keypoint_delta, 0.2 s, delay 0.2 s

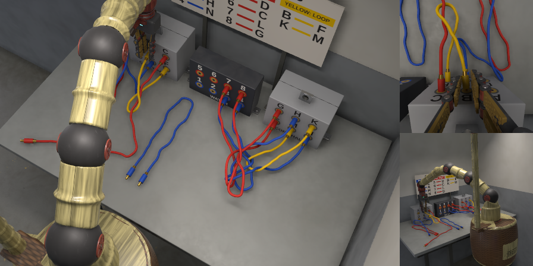R -155 1311 1071, -4 100 -6, -88 0 47, 22. Base. Camera 1450, 2 87 50, 100 -2 0

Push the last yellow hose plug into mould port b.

R489513479515500527516500529 B500500500
